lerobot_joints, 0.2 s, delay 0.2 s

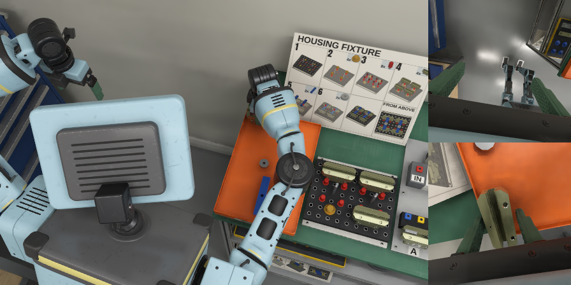R joints 117 15 -87 53 87 -92 -54, 659 -145 60, 0 0 -100, -100 -3 0, 53. L joints 8 134 51 99 135 -101 41, 414 293 362, 0 0 -100, 0 -100 0, 110. Torso joints 385. Base. Camera -37 -343 1294, 40 22 -89, 35 -93 -8
{"right_j1.pos": 117.5, "right_j2.pos": 14.9, "right_j3.pos": -86.8, "right_j4.pos": 52.8, "right_j5.pos": 87.2, "right_j6.pos": -91.8, "right_j7.pos": -54.1, "right_grip.pos": 48, "left_j1.pos": 7.5, "left_j2.pos": 134.4, "left_j3.pos": 51.0, "left_j4.pos": 98.9, "left_j5.pos": 134.7, "left_j6.pos": -100.7, "left_j7.pos": 41.4, "left_grip.pos": 100, "t1.pos": 384.7, "forward.pos": 0.0, "left.pos": 0.0, "turn_left.pos": 0.0}

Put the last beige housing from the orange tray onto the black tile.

{"right_j1.pos": 117.4, "right_j2.pos": 14.9, "right_j3.pos": -86.8, "right_j4.pos": 52.8, "right_j5.pos": 87.2, "right_j6.pos": -91.7, "right_j7.pos": -54.1, "right_grip.pos": 10, "left_j1.pos": 7.5, "left_j2.pos": 134.4, "left_j3.pos": 51.0, "left_j4.pos": 99.0, "left_j5.pos": 134.6, "left_j6.pos": -100.7, "left_j7.pos": 41.4, "left_grip.pos": 100, "t1.pos": 384.7, "forward.pos": 0.1, "left.pos": 0.2, "turn_left.pos": 0.0}
